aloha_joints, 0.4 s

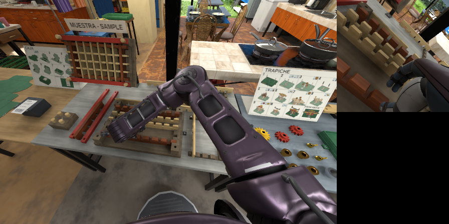R joints 94 -6 -119 100 59 -81 131, 436 108 96, -3 1 -100, 96 -26 -3, 25, tips 12 20 104, 20 58 105, 5 58 105, -9 34 52, -18 33 47. Torso joints 707. Base. Camera 128 -9 604, 64 -8 -76, -12 -99 0
[1.646, -0.099, -2.081, 1.752, 1.022, -1.416, 2.289, 0.31, 0.012, 0.020, 0.104, 0.020, 0.058, 0.105, 0.005, 0.058, 0.105, -0.009, 0.034, 0.052, -0.018, 0.033, 0.047, 0.707, 0.000, 0.000, 0.000]

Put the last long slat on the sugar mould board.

[1.760, 0.119, -2.186, 1.863, 0.990, -1.265, 2.228, 0.31, 0.012, 0.021, 0.105, 0.020, 0.057, 0.105, 0.005, 0.058, 0.105, -0.009, 0.034, 0.055, -0.018, 0.033, 0.048, 0.710, 0.000, 0.000, 0.000]
